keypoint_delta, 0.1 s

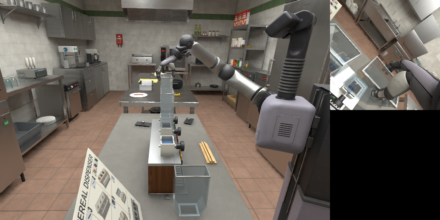R 9 155 941, 0 100 0, -100 0 -4, 52, tips 12 7 105, 20 71 105, 5 71 105, -8 36 47. Base. Camera 563, 1 33 94, 100 -2 0

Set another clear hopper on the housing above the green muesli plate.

R498520498486500498515500500t503536491i499480497m499481496r500499501 B500500500
